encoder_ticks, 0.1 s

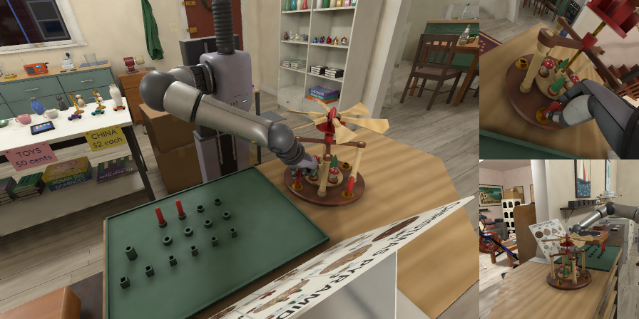R joints 105 33 58 96 -45 -40 -33, 454 25 63, -25 4 -97, 27 96 -4, 5, tips 13 25 105, 13 47 106, 5 37 58, -8 34 52. Torso joints 745. Base. Camera 869 -360 485, -76 35 -54, 46 89 -7
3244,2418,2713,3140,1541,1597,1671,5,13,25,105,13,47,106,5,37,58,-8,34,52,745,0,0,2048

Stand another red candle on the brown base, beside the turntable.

3242,2418,2713,3139,1541,1598,1670,0,13,30,103,14,42,104,5,37,58,-8,34,52,745,0,0,2048
